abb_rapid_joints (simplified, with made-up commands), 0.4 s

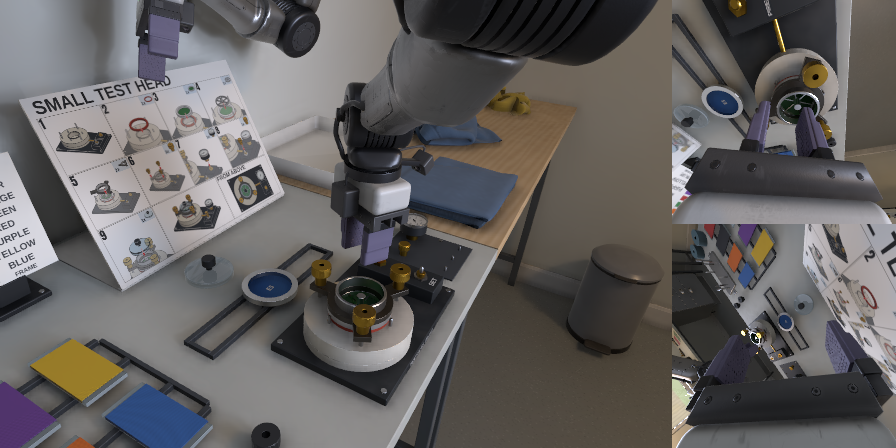R joints 18 10 -43 114 41 -90 35, 375 42 315, 2 54 -84, 37 -79 -50, 94. L joints 14 61 -98 126 8 -65 -64, 88 266 134, 0 0 -100, -43 90 0, 34. Torso joints 671. Base. Camera 204 797 464, -13 -87 -49, -99 11 6
T_ROB_R: MoveAbsJ [17.6,10.2,-43.4,113.7,40.6,-90.5,35.2], v10, fine, tool0;
T_ROB_R: g_MoveTo 94.0;
T_ROB_L: MoveAbsJ [14.0,60.9,-98.0,125.9,7.8,-64.6,-64.3], v10, fine, tool0;
T_ROB_L: g_MoveTo 34.4;
Set_torso [671.4];
Set_base [0.0,0.0,0.0];

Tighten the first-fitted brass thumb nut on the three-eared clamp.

T_ROB_L: MoveAbsJ [-1.8,61.5,-85.3,125.5,2.6,-64.0,-15.6], v200, fine, tool0;
Set_base [-0.1,-0.1,0.0];
